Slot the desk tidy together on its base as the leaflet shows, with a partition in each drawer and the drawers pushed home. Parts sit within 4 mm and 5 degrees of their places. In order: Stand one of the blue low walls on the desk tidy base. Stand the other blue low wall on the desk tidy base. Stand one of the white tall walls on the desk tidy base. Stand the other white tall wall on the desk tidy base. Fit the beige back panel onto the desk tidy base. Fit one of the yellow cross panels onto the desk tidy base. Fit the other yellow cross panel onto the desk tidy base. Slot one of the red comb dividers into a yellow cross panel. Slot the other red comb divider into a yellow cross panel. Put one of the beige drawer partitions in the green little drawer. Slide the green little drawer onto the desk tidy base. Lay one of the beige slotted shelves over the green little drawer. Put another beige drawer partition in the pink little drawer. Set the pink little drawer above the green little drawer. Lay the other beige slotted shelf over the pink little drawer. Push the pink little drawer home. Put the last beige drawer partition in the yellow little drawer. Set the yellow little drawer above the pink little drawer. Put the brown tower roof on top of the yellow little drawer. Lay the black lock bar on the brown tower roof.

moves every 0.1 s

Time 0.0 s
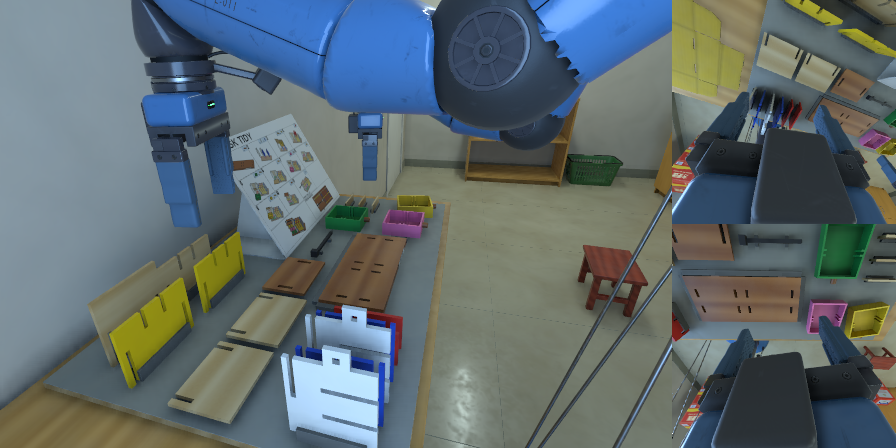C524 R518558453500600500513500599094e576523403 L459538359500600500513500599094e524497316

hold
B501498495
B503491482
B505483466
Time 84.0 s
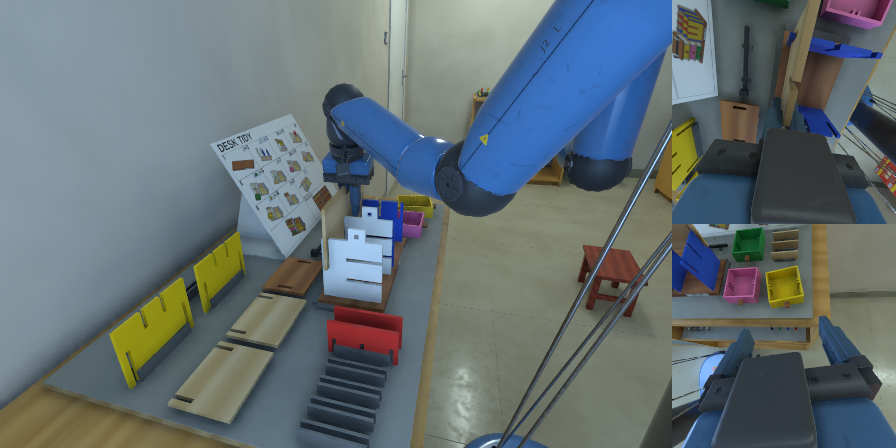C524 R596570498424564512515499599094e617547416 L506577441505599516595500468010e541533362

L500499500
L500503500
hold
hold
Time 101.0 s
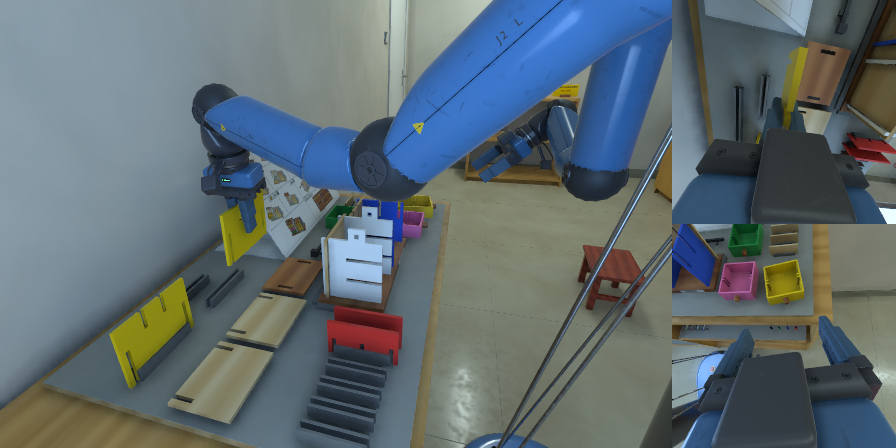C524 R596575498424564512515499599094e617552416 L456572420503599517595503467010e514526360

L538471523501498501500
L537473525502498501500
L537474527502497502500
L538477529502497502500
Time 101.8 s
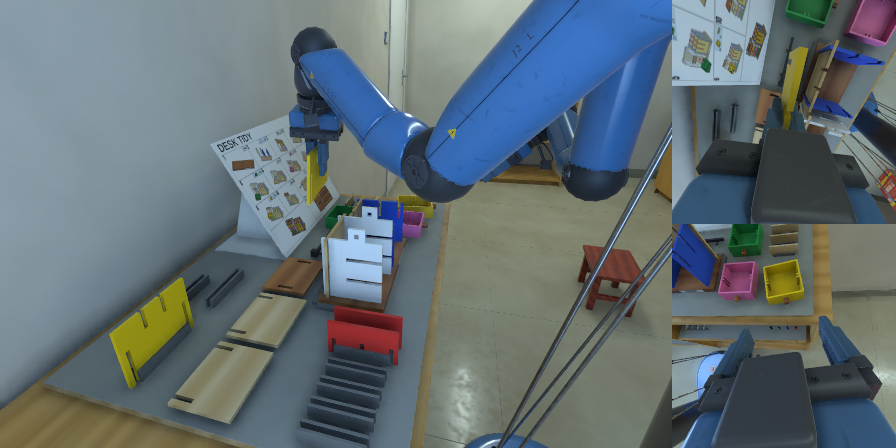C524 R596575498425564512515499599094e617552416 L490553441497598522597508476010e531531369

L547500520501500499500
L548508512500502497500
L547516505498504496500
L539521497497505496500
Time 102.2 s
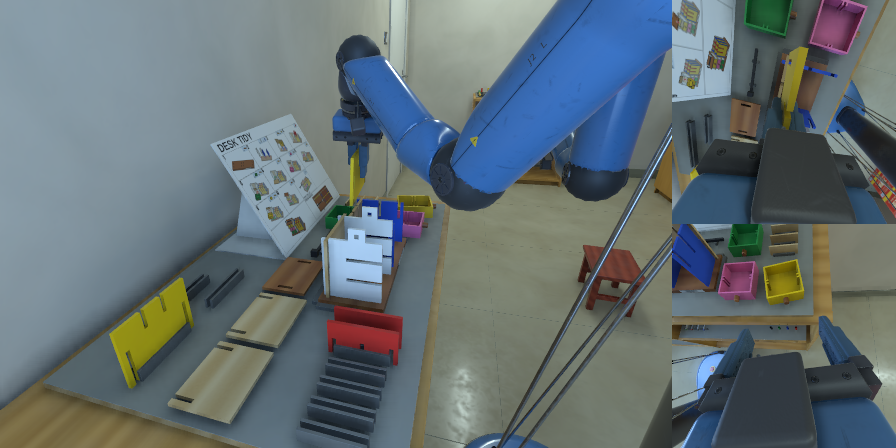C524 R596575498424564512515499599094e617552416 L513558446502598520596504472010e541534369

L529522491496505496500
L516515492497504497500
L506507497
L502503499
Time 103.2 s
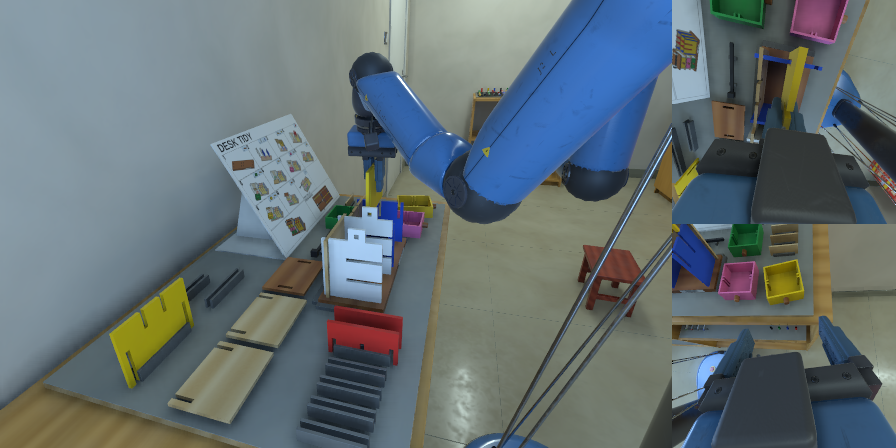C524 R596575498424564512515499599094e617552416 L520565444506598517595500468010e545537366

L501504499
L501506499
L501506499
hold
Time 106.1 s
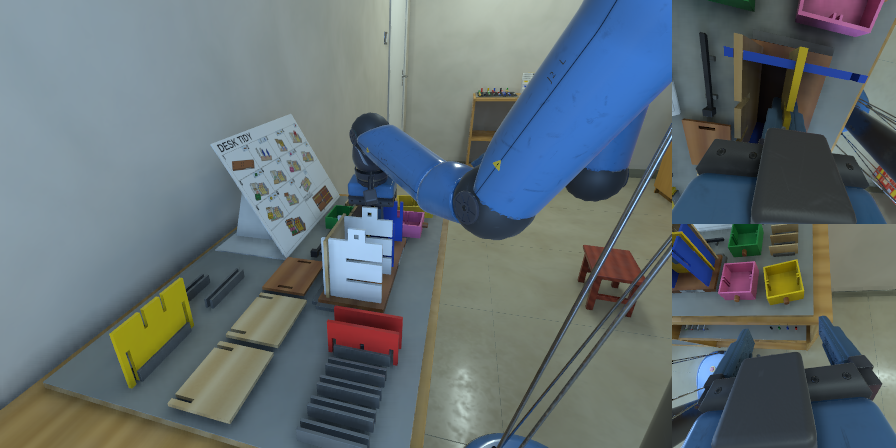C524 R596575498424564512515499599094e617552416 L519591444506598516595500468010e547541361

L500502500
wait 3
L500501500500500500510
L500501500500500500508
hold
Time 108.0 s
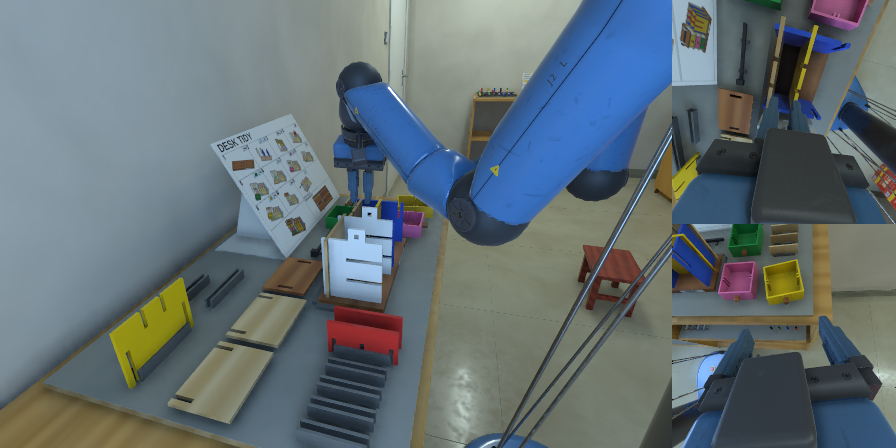C524 R596575498424564512515499599094e617552416 L509567434502598522596504472018e544541358

L461491466502498502500
L459495468501498502500
L458498469500498501500
L457500470499499501500
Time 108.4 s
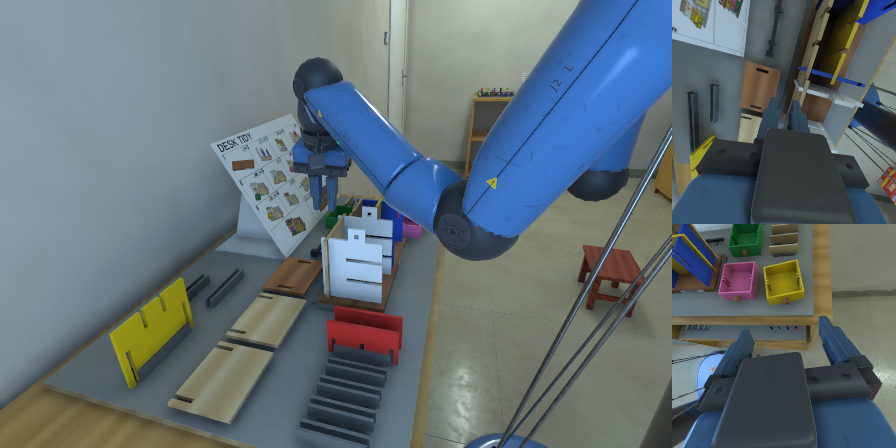C524 R596575498424564512515499599094e617552416 L490565420500597523597506475018e538542352

L457501470499499502500
L457503469
L457504469499500501500
L458505470
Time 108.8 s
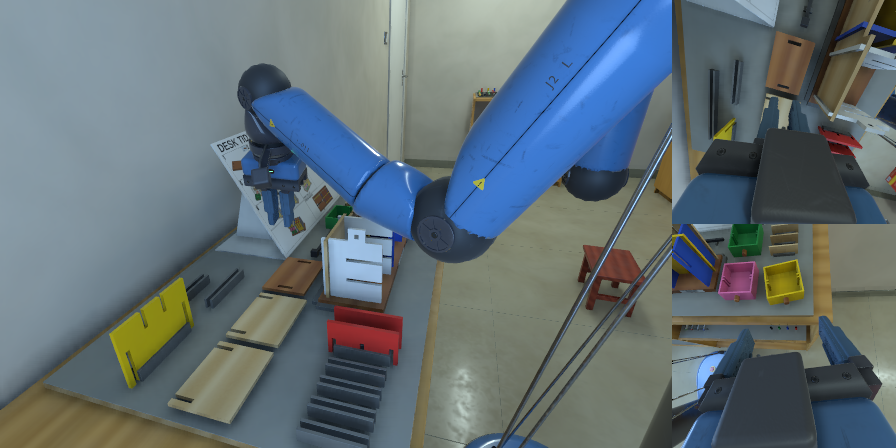C524 R596575498424564512515499599094e617552416 L470566407498597523597507475018e530541348

L458506470498500500500
L458507469498501500500
L458507468498501500500
L460508468498501500500
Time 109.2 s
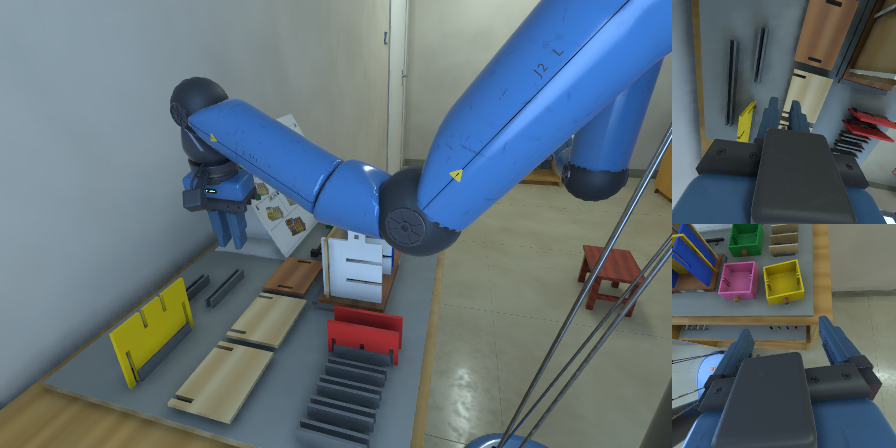C524 R596575498424564512515499599094e617552416 L451570394500598520596506473018e520536345

L460508467498502499500
L461509466498502499500
L462509466499502499500
L466510467499502498500
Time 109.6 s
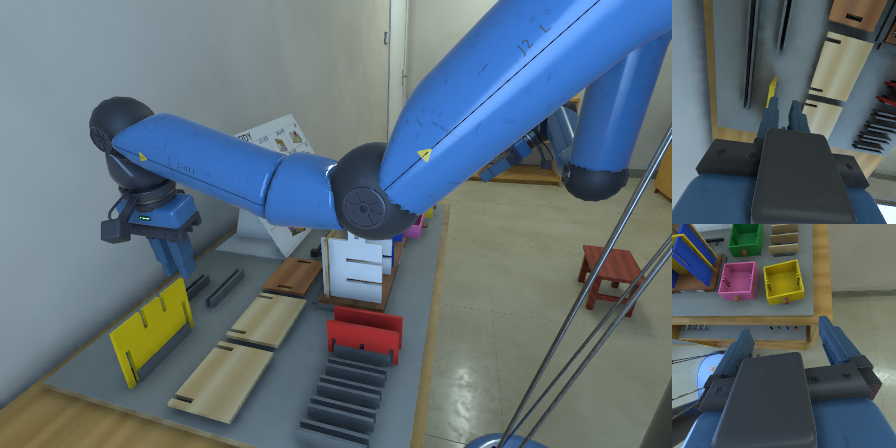C524 R596575498424564512515499599094e617552416 L434574379503598518595503470018e508529342

L471510469499502498500
L480508477499502499500
L490505488
L497503496499500500500
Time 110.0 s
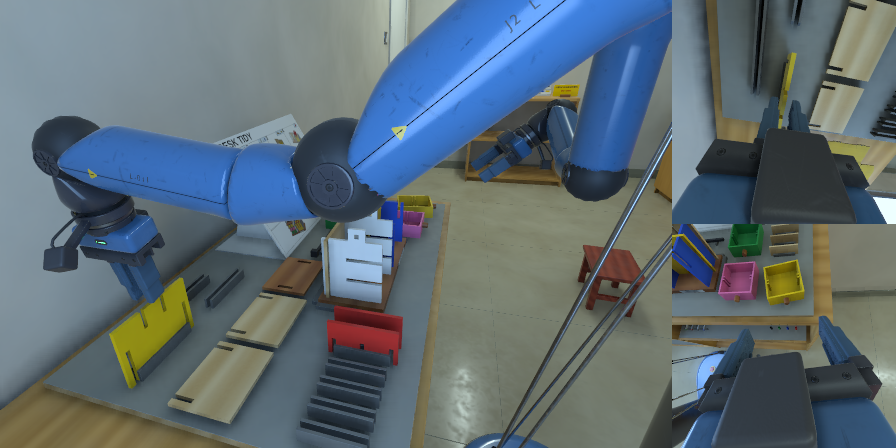C524 R596575498425564512515499599094e617552416 L426578371506598517595500468018e500522339

hold
hold
hold
hold
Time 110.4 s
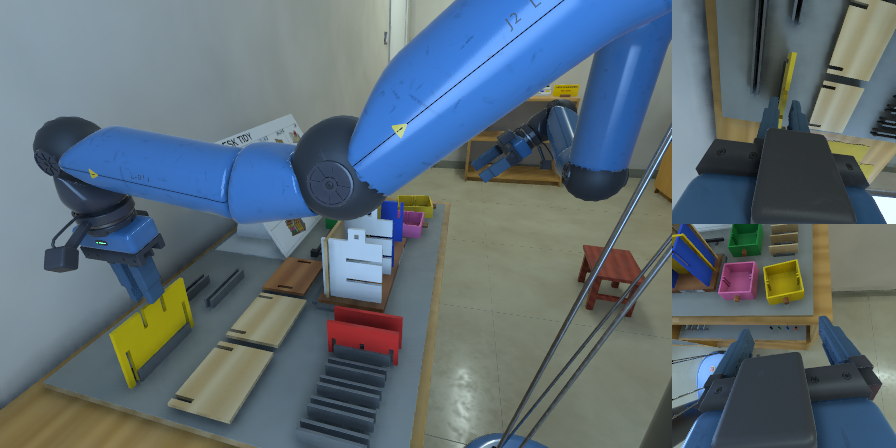C524 R596575498424564512515499599094e617552416 L426578371505599516595500468018e499522339

L500511500
L500522500
L501529500500501500500
L500530500
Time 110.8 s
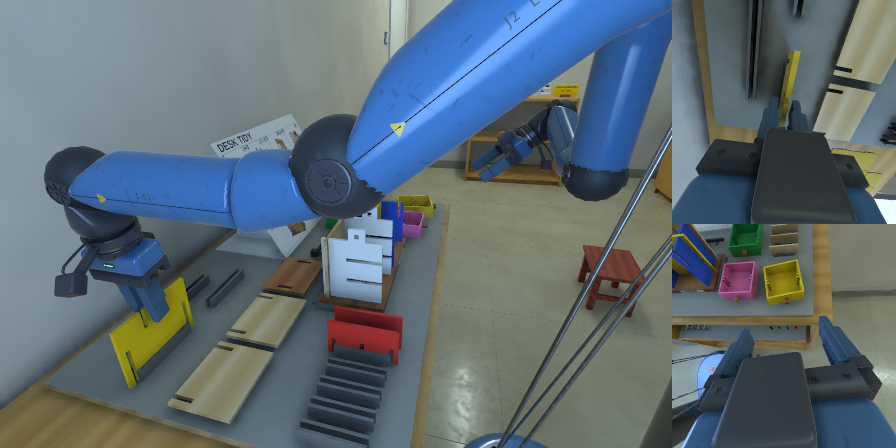C524 R596575498424564512515499599094e617552416 L426588371506599516594500467018e499522339

L500526500
L500518500
L500510500
hold
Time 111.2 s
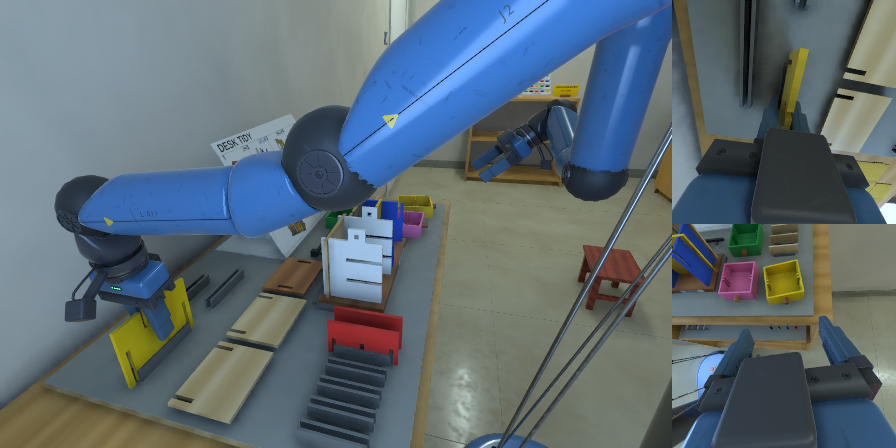C524 R596575498425564512515499599094e617552416 L426595371506599516594500467018e497520339

L500499500
hold
L500499500500500500482
hold
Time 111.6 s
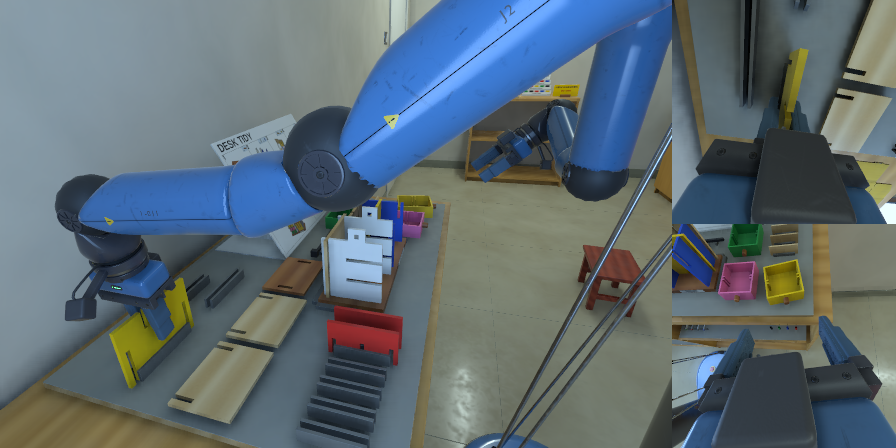C524 R596575498424564512515499599094e617552416 L426595371506599516594500467016e498520339

L500500500
hold
hold
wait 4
L499501500
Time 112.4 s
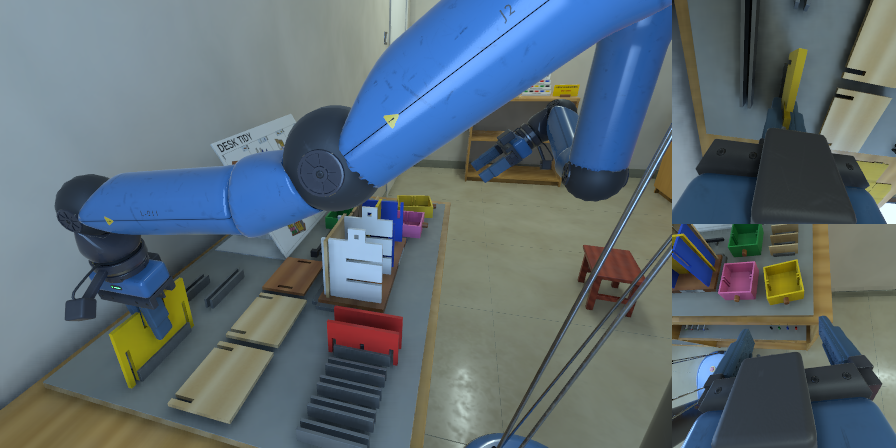C524 R596575498424564512515499599094e617552416 L426595371506599516594500467010e497520339

hold
hold
hold
R500497500 L500498500
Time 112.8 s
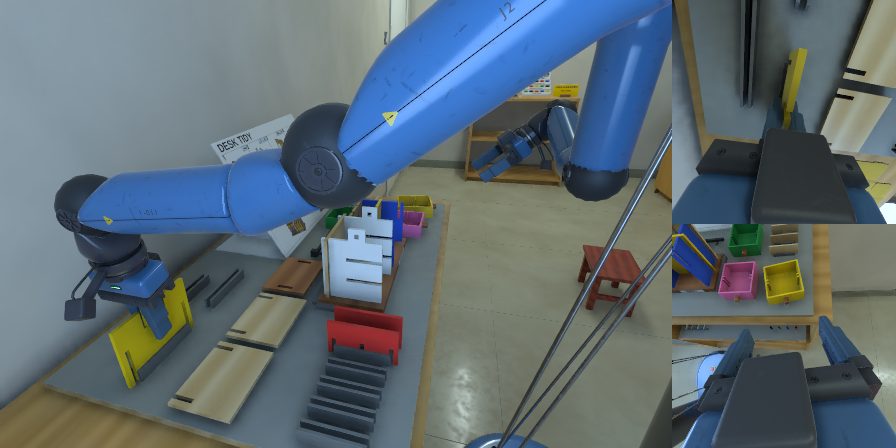C524 R596575498424564512515499599094e617552416 L426595371506599516594500467010e497519340

R500491500e500491500 L500492500e501493500
R500483500e500482500 L500483500e500483500
R500480500e500479500 L500478500e500479500
R501481499e500480500 L500480500e500480500
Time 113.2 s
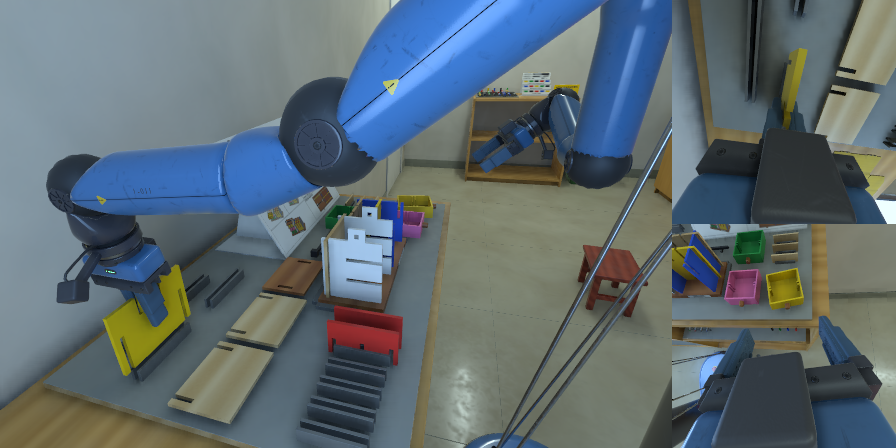C524 R596568498425564512515499599094e617546416 L426587371506599516594500467010e497514339

R501486500e500484500 L500486500e500484500
R500494500e500492500 L500494500e500492500
hold
hold
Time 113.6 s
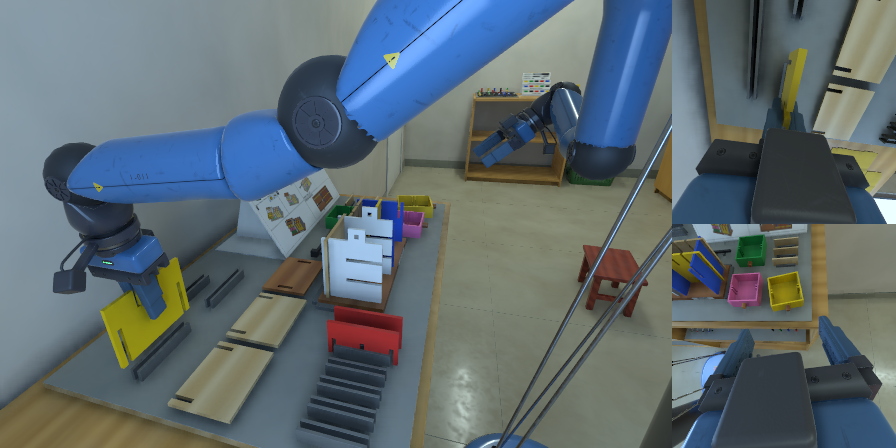C524 R596565498425564512515499599094e617542416 L426585371506599516594500467010e497509340

hold
hold
L514496509
L529493519
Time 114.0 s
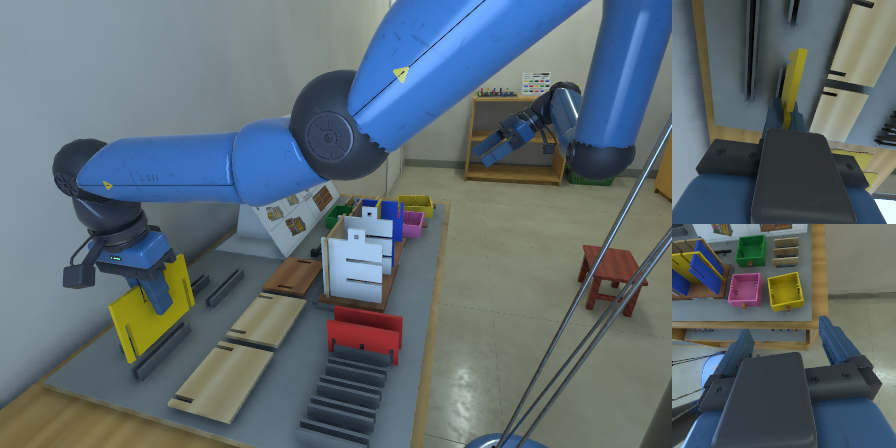C524 R596565498425564512515499599094e617542416 L430584374505599516595500467010e500512340

L538492527500502501500
L541489532
L541487535501502500500
R500500500 L538485537501503500500
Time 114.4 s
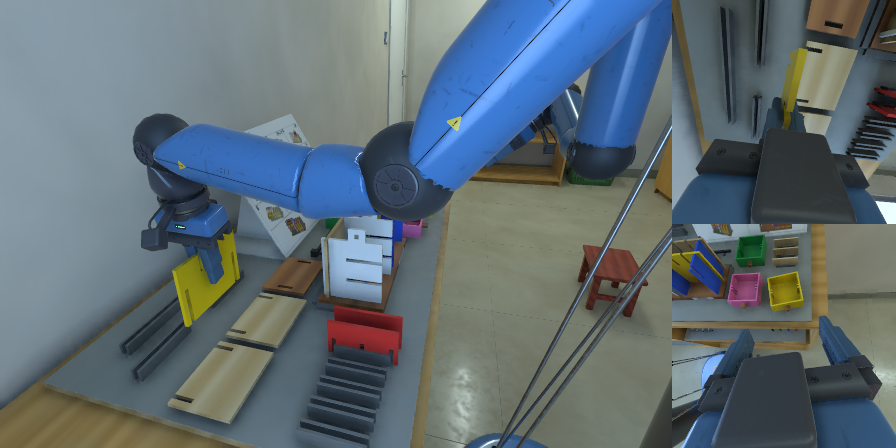C524 R596565498424564512515499599094e617542416 L448579387504599517593502465010e515524342

L536484538501502500500
L535484539501501500500
L534483539502501501500
L533482539
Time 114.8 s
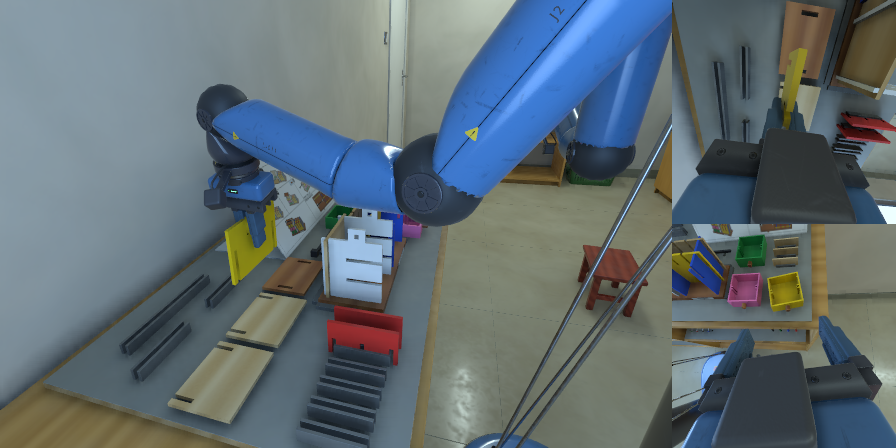C524 R596565498425564512515499599094e617542416 L463571404503598518593504463010e525528347

L533481540
L532482540501500501500
L532483539
L534483538501499500500
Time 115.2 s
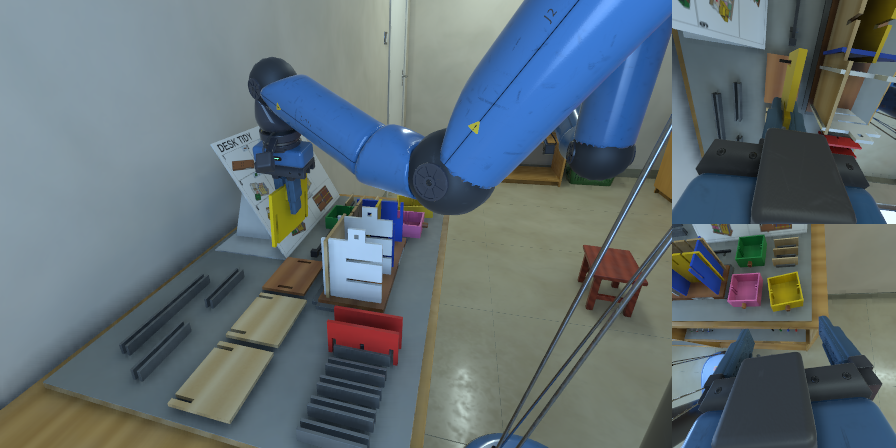C524 R596565498425564512515499599094e617542416 L478564421502598519593506463010e530528354

L535483538501499500500
L536485536501499500500
L539487534501498500500
L542489532
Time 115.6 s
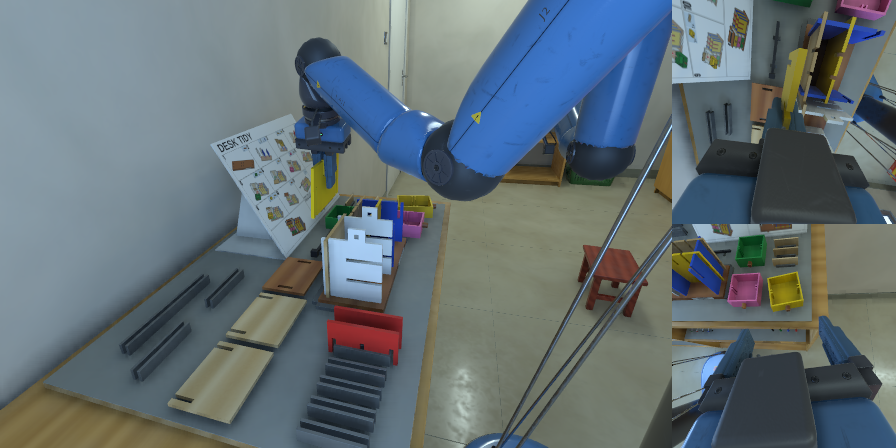C524 R596565498425564512515499599094e617542416 L496557436501598520594506466010e536527361

L545492528500499499500
L547497522499498498500
L549504512499498498500
L550510504499499498500
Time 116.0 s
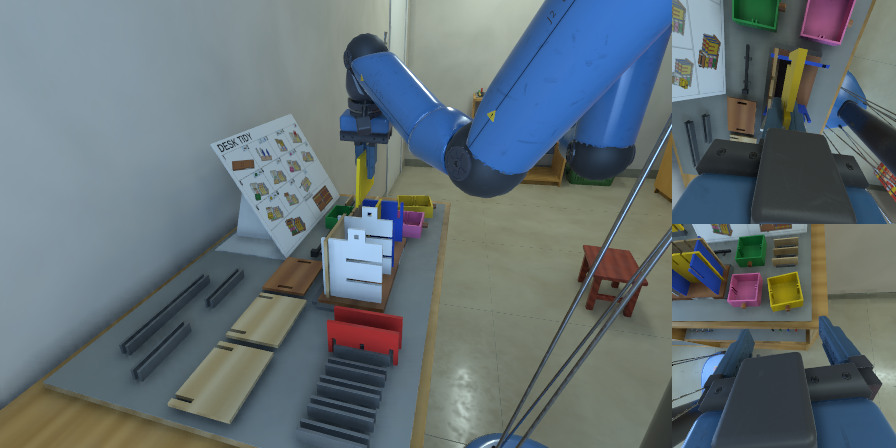C524 R596565498425564512515499599094e617542416 L515557444502598519595505468010e544528364

L543515495498500497500
L534518489498501497500
L519513491
L507506496500500499500
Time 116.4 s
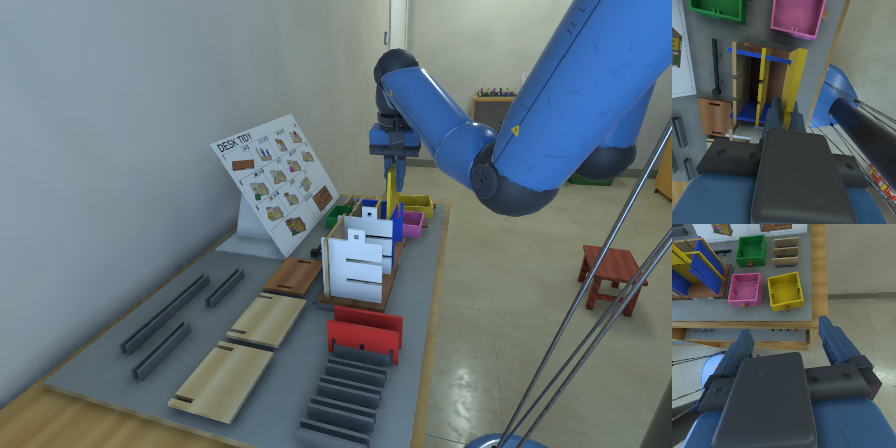C524 R596565498424564512515499599094e617542416 L530564440505598517595501468010e551532359

hold
L500502499
hold
hold
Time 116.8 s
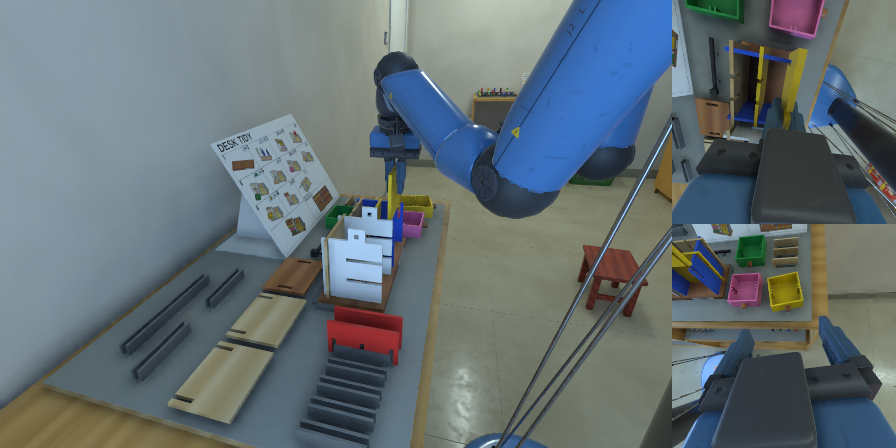C524 R596565498425564512515499599094e617542416 L530565440505598517595500468010e551532358

L501499500
hold
hold
hold
L500501500
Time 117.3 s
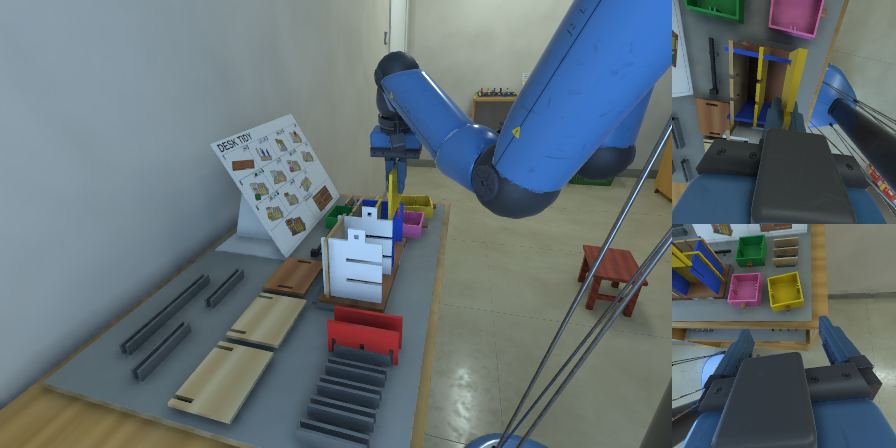C524 R596565498425564512515499599094e617542416 L530564440505598517595500468010e551532358

L501503500
L501505499
L501506499
L500504500
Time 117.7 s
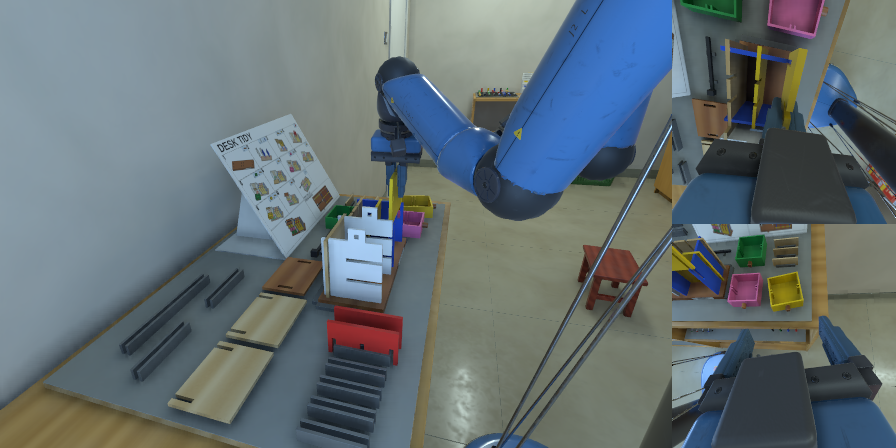C524 R596565498424564512515499599094e617542416 L531567440505598517595500468010e552533358

hold
hold
hold
L501510500
L501520500
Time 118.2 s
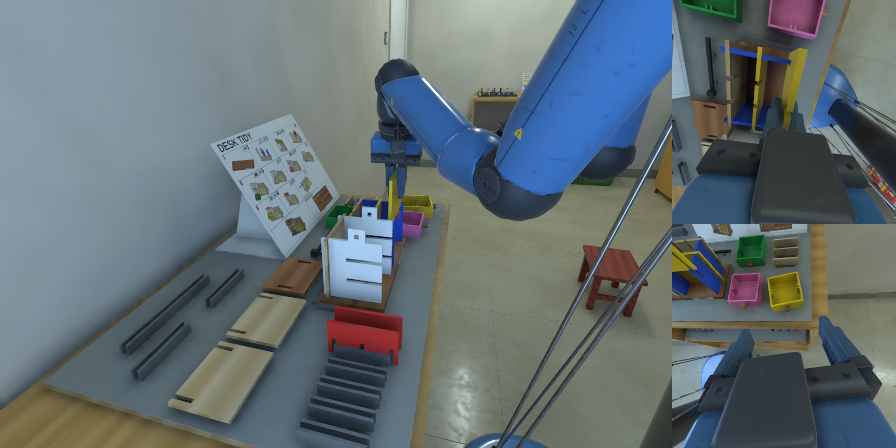C524 R596565498424564512515499599094e617542416 L531569440505598517595500468010e552533357

L500523499
L500522499
L499519500
L499514500
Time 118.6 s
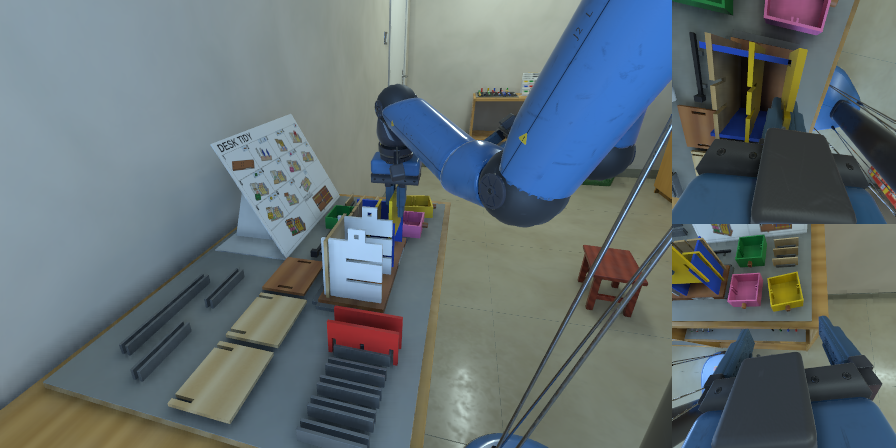C524 R596565498425564512515499599094e617542416 L530579440505598516595500468010e552534355

L500508500
L500504500
L499502500
L498501500
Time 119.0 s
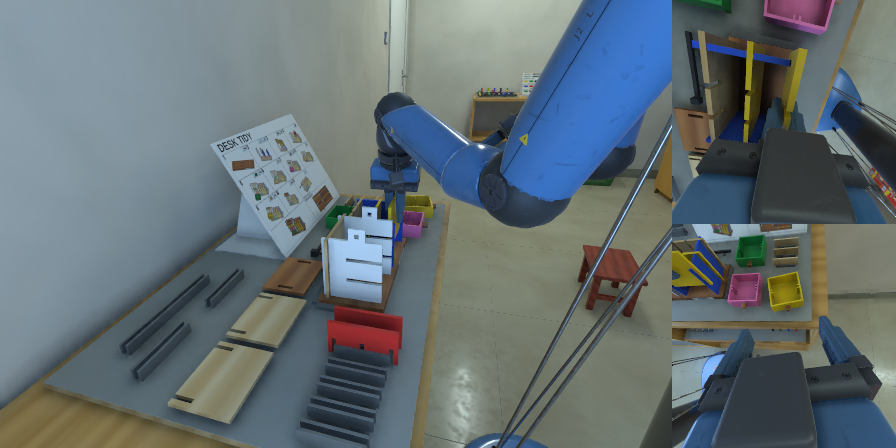C524 R596565498424564512515499599094e617542416 L530581440505598517595500468010e552534355

L498501500
L498500501
L499501500
L501501500
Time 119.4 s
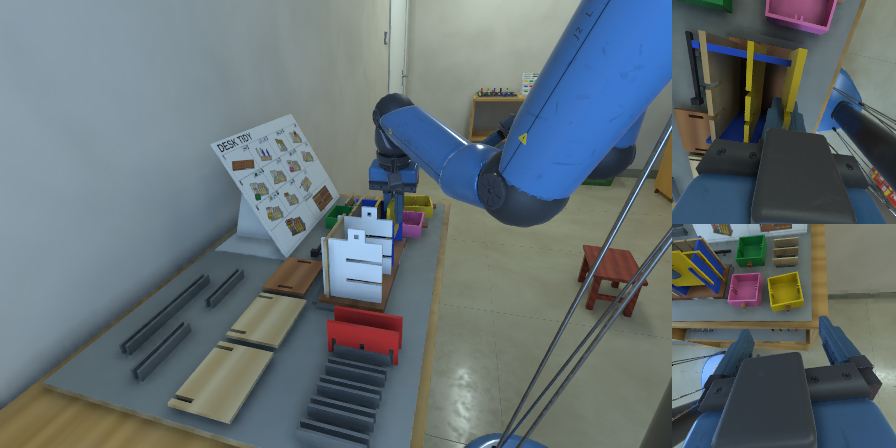C524 R596565498424564512515499599094e617542416 L530582440505598516595500468010e552534355

hold
hold
hold
hold
L500512499
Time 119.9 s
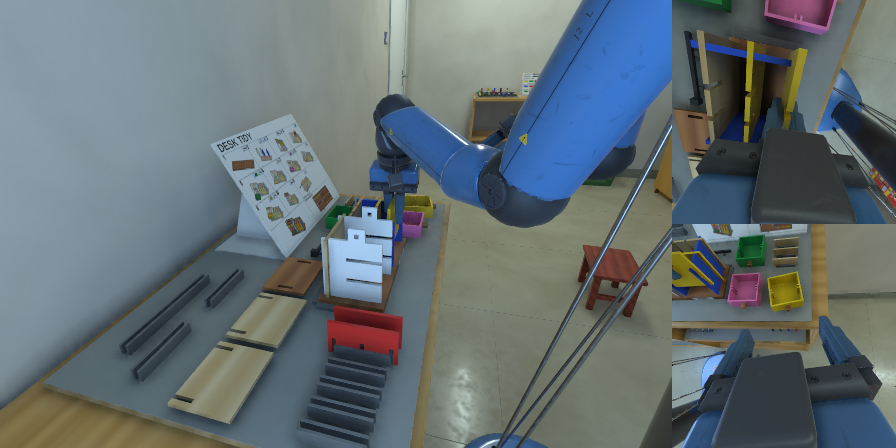C524 R596565498424564512515499599094e617542416 L530582440505598517595500468010e552534355

L500523499
L500522500
L499514501
L499507500
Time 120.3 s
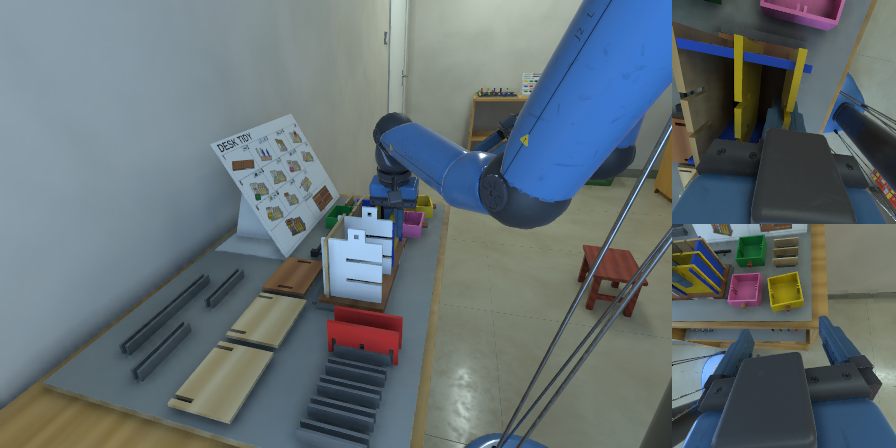C524 R596565498425564512515499599094e617542416 L530591440505599516595500468010e552534355

hold
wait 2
L500500500500500500510
L500500500500500500508
hold
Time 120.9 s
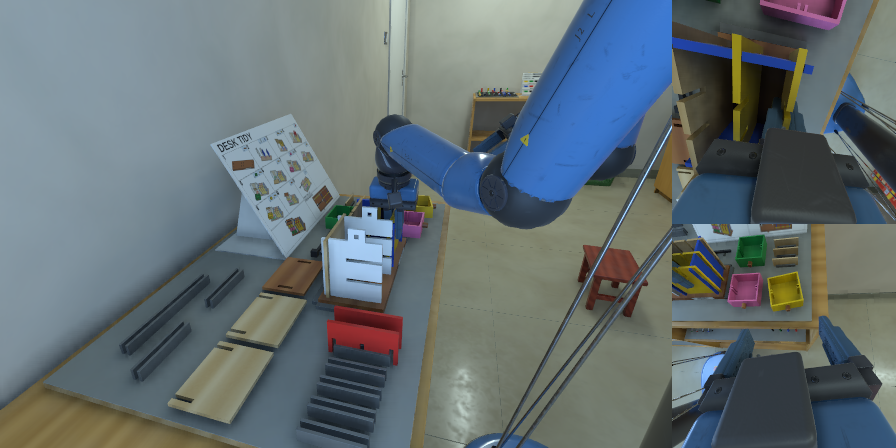C524 R596565498424564512515499599094e617542416 L530591440505598516595500468010e552534355

hold
L500500500
L500500500
L500491500
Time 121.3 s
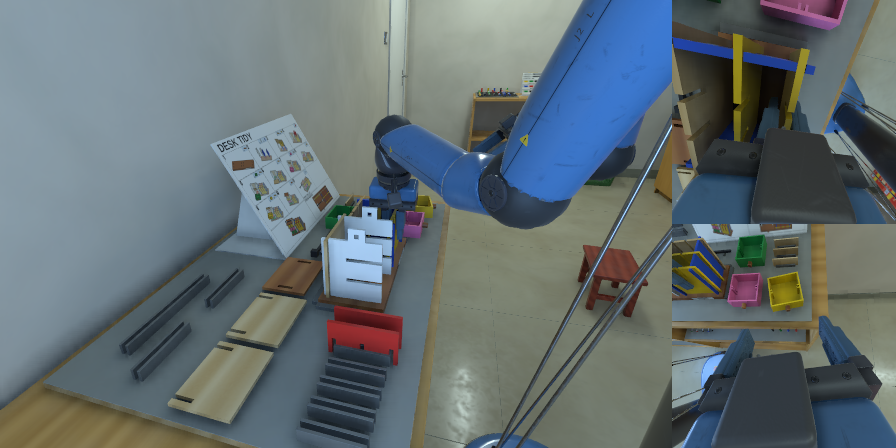C524 R596565498424564512515499599094e617542416 L530591440505598516595500468018e552534355

L500477500
L500466500
L500463500
L501467495500497500500
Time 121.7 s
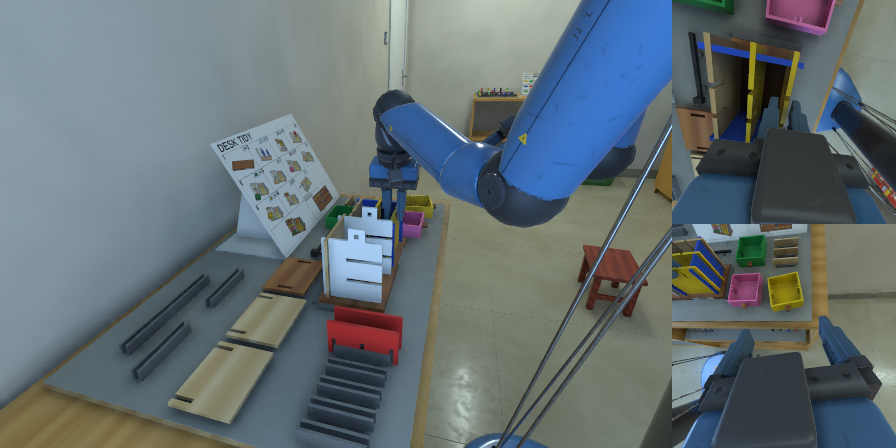C524 R596565498424564512515499599094e617542416 L530578440505598517595501468018e552534356

L503475485500491500500
L505482472500483501500
L507486459500476501500
L506489451500473501500
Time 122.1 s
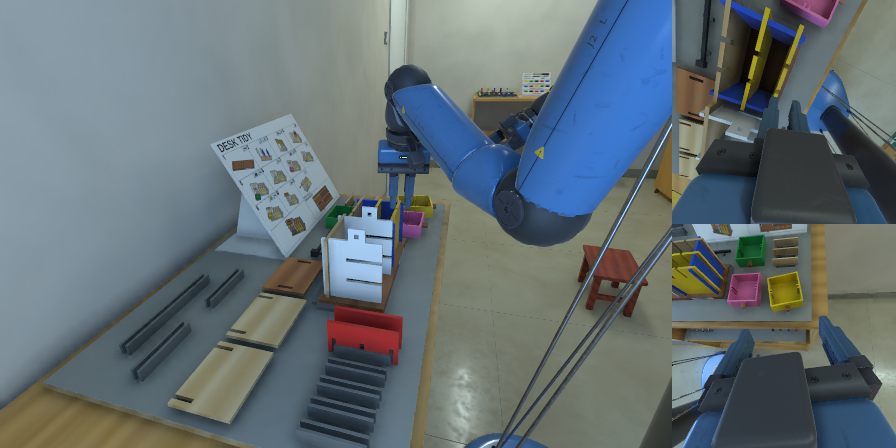C524 R596565498424564512515499599094e617542416 L531569428500598518600502492018e555538346

L504494448500471500500
L500500448499470499500
L496505448498470499500
L492511450498470498500
